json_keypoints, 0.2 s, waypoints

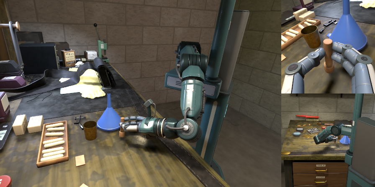R 140 551 70, 97 7 -22, 4 -99 -13, 7, tips 0 -11 122, 10 12 123, -10 11 123. Camera -163 969 414, 46 -79 -40, -85 -52 4
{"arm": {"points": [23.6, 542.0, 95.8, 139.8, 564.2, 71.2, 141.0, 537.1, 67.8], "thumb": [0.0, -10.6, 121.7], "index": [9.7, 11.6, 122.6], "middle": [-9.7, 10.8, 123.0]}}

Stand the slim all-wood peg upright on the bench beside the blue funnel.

{"arm": {"points": [22.1, 540.8, 89.3, 139.3, 559.3, 68.8, 140.6, 539.3, 68.1], "thumb": [0.0, 1.4, 116.2], "index": [9.7, 2.0, 118.8], "middle": [-9.7, 1.1, 119.2]}}
